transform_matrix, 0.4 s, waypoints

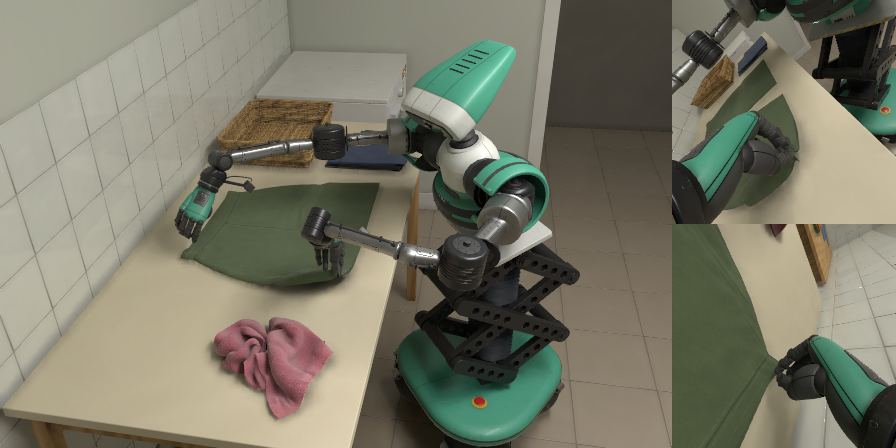R 814 -221 54, 32 -26 -91, 55 84 -4, 0, tips 16 47 122, 23 57 126, 4 47 124, -13 51 121, -28 54 110. L 517 108 69, -1 -3 -100, 55 84 -3, 0, tips 16 -41 124, 22 -55 127, 8 -54 126, -13 -48 122, -27 -49 110. Base. Camera 977 1436 1046, -28 -81 -52, -93 35 -4
right matrix: -0.772 0.547 0.323 0.814 0.485 0.836 -0.257 -0.221 -0.410 -0.042 -0.911 0.054; gripper: 0.000; thumb: 0.016 0.047 0.122; index: 0.023 0.057 0.126; middle: 0.004 0.047 0.124; ring: -0.013 0.051 0.121; little: -0.028 0.054 0.110
left matrix: -0.838 0.546 -0.010 0.517 0.546 0.838 -0.026 0.108 -0.005 -0.027 -1.000 0.069; gripper: 0.000; thumb: 0.016 -0.041 0.124; index: 0.022 -0.055 0.127; middle: 0.008 -0.054 0.126; ring: -0.013 -0.048 0.122; little: -0.027 -0.049 0.110
base: 0.000 0.000 0.000

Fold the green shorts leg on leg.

right matrix: -0.746 0.599 0.291 0.815 0.543 0.800 -0.256 -0.213 -0.386 -0.033 -0.922 0.054; gripper: 0.058; thumb: 0.014 0.009 0.124; index: 0.022 0.085 0.126; middle: 0.004 0.081 0.125; ring: -0.013 0.085 0.121; little: -0.028 0.084 0.109
left matrix: -0.838 0.545 -0.010 0.517 0.545 0.838 -0.017 0.109 -0.001 -0.020 -1.000 0.069; thumb: 0.021 -0.083 0.100; index: 0.019 -0.029 0.114; middle: 0.005 -0.040 0.118; ring: -0.012 -0.047 0.122; little: -0.027 -0.050 0.110
